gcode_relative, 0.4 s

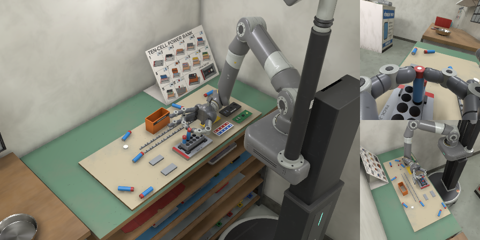R 429 204 124, -28 96 -3, 95 28 15, 10, tips 0 -18 157, 30 95 176, 0 15 160, -30 95 176. Base. Camera -597 1073 1278, 61 -48 -63, -63 -78 0

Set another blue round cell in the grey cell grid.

G91 G1 X0.8 Y1.3 Z-7.0 A-0.3 B0.4 C0.0 S0.0
